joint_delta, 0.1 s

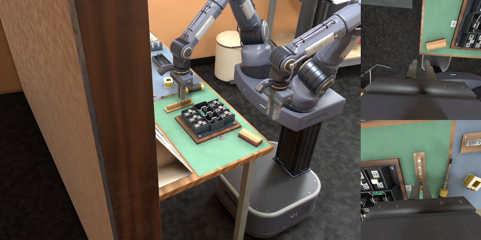R joints -38 45 -31 90 3 54 11, 500 -92 917, 0 0 -100, 1 -100 0, 8. L joints 8 -2 5 114 -21 68 5, 341 289 1027, 0 0 -100, -1 -100 0, 20. Torso joints 499. Base. Camera 1146 1092 1915, -36 -67 -64, -88 48 0

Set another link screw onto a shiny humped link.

R463470494490490549526492
